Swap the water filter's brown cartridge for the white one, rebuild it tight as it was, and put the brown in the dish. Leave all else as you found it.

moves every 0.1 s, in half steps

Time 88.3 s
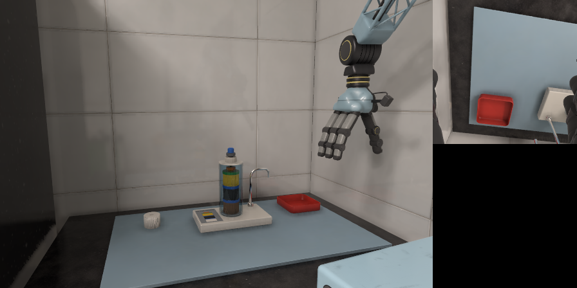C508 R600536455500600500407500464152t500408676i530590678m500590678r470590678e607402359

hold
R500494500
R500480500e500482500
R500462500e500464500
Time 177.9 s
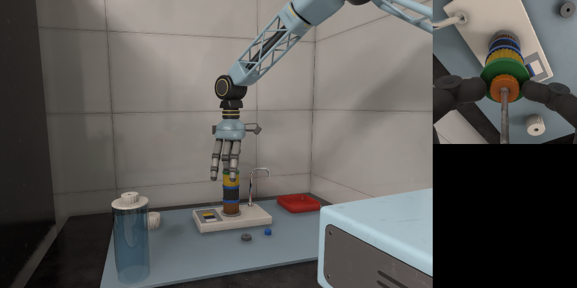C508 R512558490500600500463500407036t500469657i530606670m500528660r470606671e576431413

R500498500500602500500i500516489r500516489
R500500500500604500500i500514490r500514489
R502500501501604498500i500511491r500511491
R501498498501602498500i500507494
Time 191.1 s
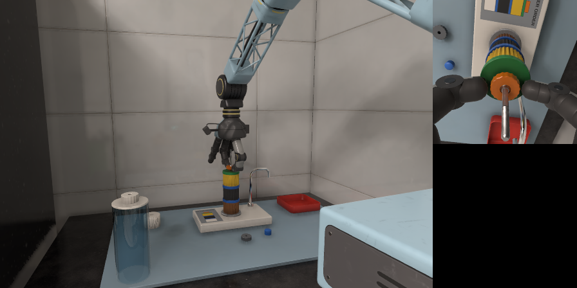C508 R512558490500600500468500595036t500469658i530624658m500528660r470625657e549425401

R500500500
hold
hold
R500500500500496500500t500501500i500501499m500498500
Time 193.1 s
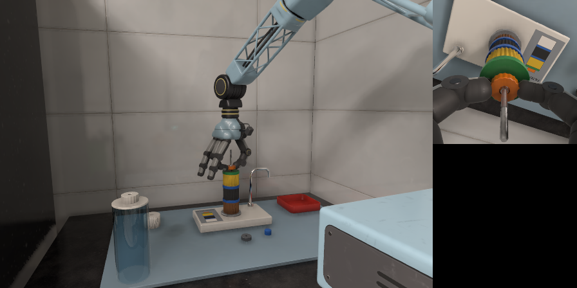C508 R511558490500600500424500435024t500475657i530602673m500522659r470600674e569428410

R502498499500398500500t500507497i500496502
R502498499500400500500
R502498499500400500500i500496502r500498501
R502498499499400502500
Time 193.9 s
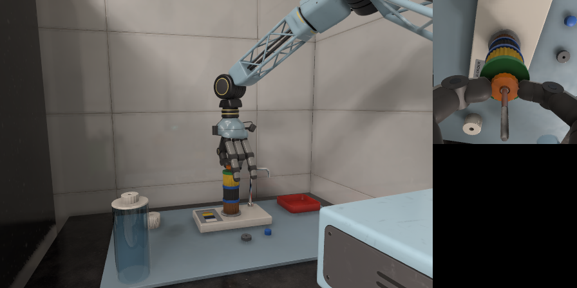C508 R511558490500600500550500413024t500475657i530597676m500522660r470596676e583435416

R502498501499450502500
hold
Ri500499500m500488495r500499500
hold
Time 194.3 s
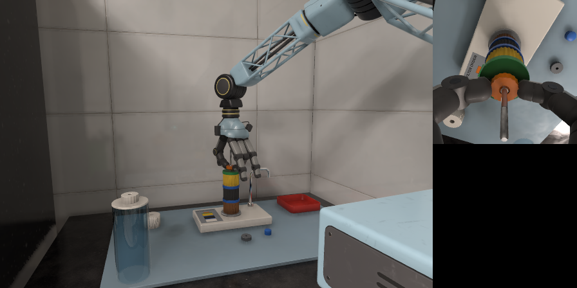C508 R511558490500600500562500421024t500475657i530596676m500522660r470595676e586438418

Rt500504498i500499500m500491496
R500498500500502500500t500502499m500496498
R500498500500504500500t500499500i500501500m500499500r500501500
R500500500500506500500m500501500
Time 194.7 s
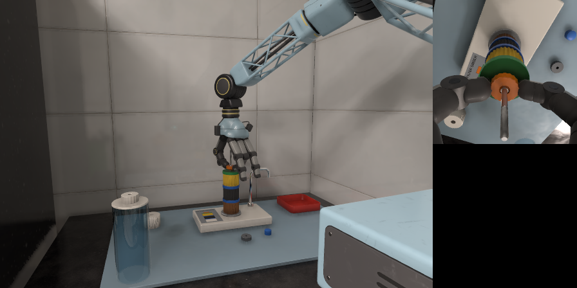C508 R511557490500600500560500420026t500474657i530597676m500523660r470596676e586438418

R500500500500508500500t500499500
R500500500500518500500t500499500
R500500500500532500500t500498500m500502500
R500500500500556500500t500495500m500504500
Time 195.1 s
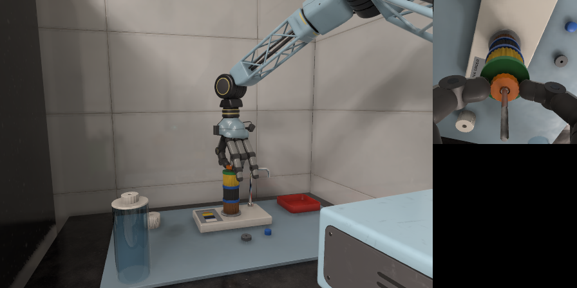C508 R512557490500600500550500413029t500472657i530597676m500525660r470596676e585437417

R500500500500580500500m500504499
R500500500500594500500
R500498500500598500500t500499500i500512493m500501500r500513493
R501498498500598500500i500517490r500520488
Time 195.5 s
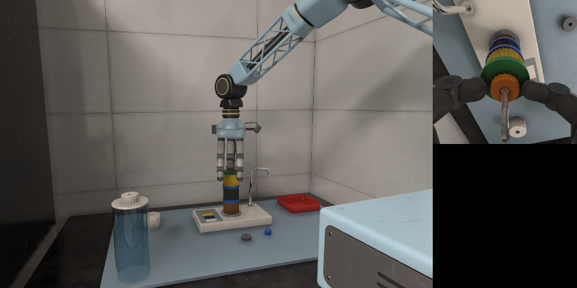C508 R512557490499600500483500401036t500469657i530602673m500528660r470602673e579433414

R501500498500598500500t500501501i500516490r500520487
R500500500501598498500i500515489r500516488
R500500500501600498500i500512490r500511491
R500500500500602500500i500510492
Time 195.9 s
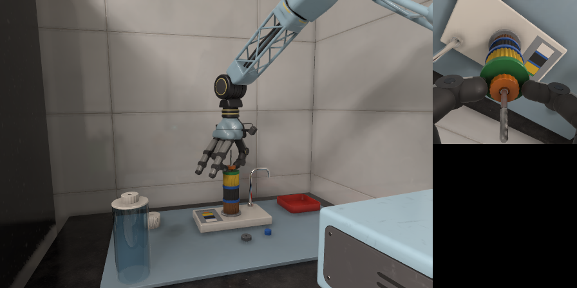C508 R511558490500600500424500435036t500469658i530620660m500528660r470622659e571429410

R502498501500602500500r500504497
R502498501500602500500r500502498
R500500500500602500500
R499500498500602500500
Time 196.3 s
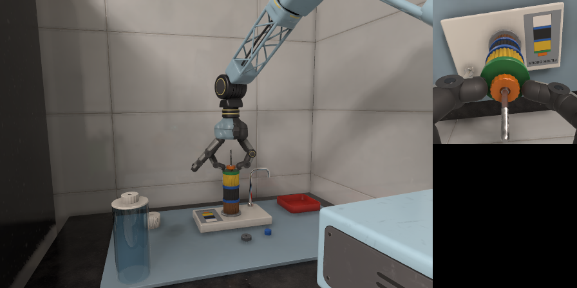C508 R512558490500600500400500501036t500469658i530625657m500528660r470621660e563426407

R501500498500602500500
R500500500500602500500r500503497
R500500500500602500500r500503497
R502500501500602500500r500503497
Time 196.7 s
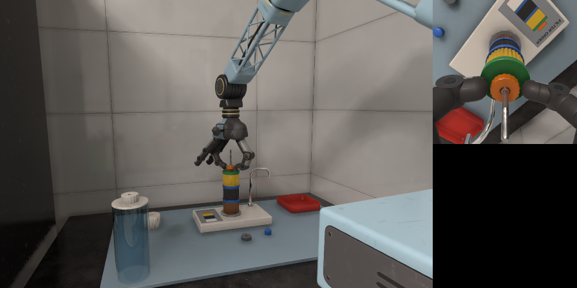C508 R512557490500600500425500567036t500469658i530625657m500528660r470619662e555425403

R501500498500602500500r500503497
R500500500500594500500r500503497
R500500500500558500500r500503497
R502500501500522500500
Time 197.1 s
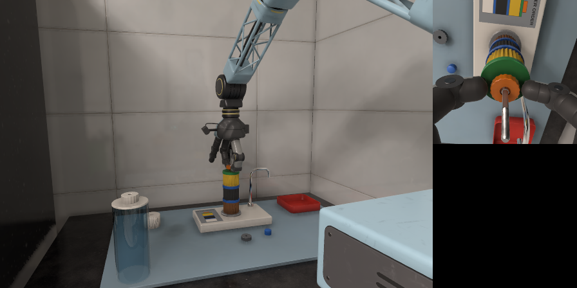C508 R512557490500600500469500595036t500469658i530625657m500528660r470616664e549425400

R502500501r500505496
hold
Rr500509492
Rt500504500m500496500
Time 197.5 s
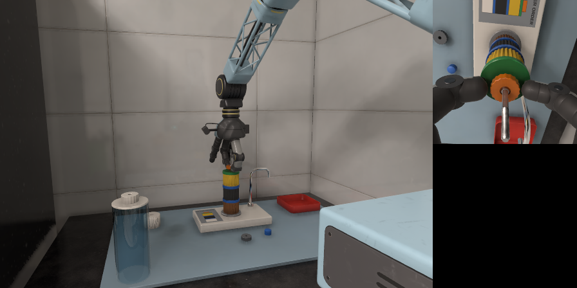C508 R512557490500600500469500595035t500469658i530625657m500528660r470621660e549425400

R500500500500496500500t500505500m500495500
R500500500500494500500m500495500
R500500500500494500500t500504500m500501500
R501498498500486500500t500500499i500499501m500497498r500503497
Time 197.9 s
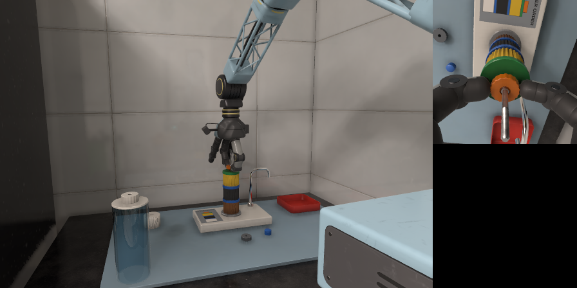C508 R512557490500600500466500594029t500473658i530625657m500526660r470621660e549425401

R500500500500472500500t500503497i500495504m500491496r500499500
R500500500500448500500t500506496i500493506m500485493r500496504
R500500500500422500500i500493506r500493505
R501498498500404500500t500508497i500492506m500486494r500494505
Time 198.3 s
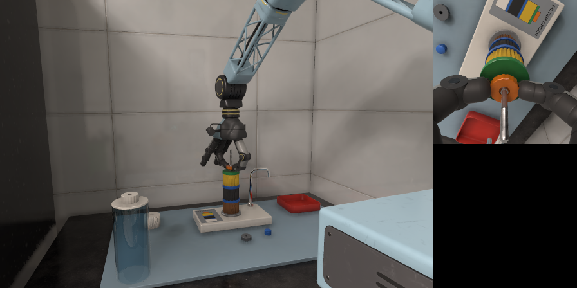C508 R512558490500600500437500578025t500474657i530619662m500523659r470616665e553425402

R501498498500396500500i500492506m500487495r500492505
R502498499500396500500i500492506r500492505
R502498499500398500500i500492505m500487495r500493505
R501498498500398500500i500492505m500486494r500492505
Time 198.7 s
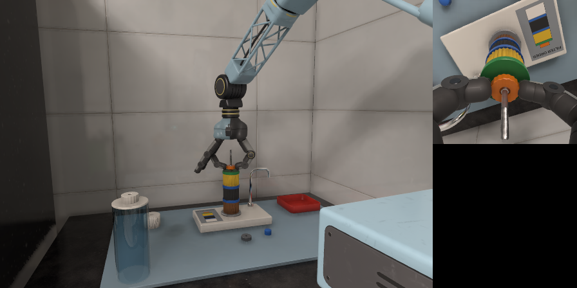C508 R512557490500600500400500508025t500475657i530608670m500523659r470607671e561426406

R501498498500398500500r500494503
R500498500500396500500i500493504r500499500
R500498500500396500500r500499500
R500498500500398500500r500497501
